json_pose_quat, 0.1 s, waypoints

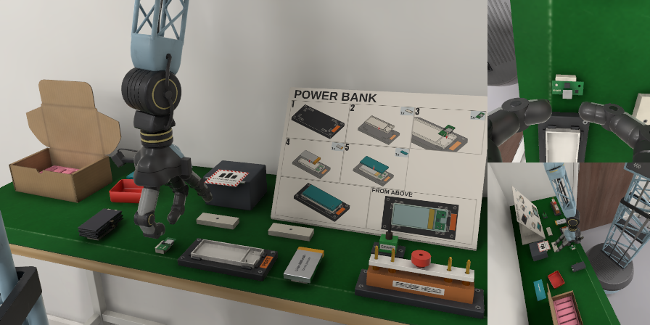R 423 -205 54, 0 1 -100, 93 -36 0, 30, tips 0 -31 157, 30 124 157, 0 22 160, -30 124 157. Camera -477 -400 540, 93 4 -37, 2 -100 -5
{"arm": {"position": [0.423, -0.205, 0.054], "rotation": [0.002, -0.825, -0.565, -0.003], "gripper": 0.030, "thumb": [0.000, -0.031, 0.157], "index": [0.030, 0.124, 0.157], "middle": [0.000, 0.022, 0.160], "ring": [-0.030, 0.124, 0.157]}}

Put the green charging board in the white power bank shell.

{"arm": {"position": [0.423, -0.205, 0.048], "rotation": [0.002, -0.822, -0.569, -0.003], "gripper": 0.025, "thumb": [0.000, -0.029, 0.158], "index": [0.030, 0.125, 0.157], "middle": [0.000, 0.021, 0.160], "ring": [-0.030, 0.125, 0.156]}}
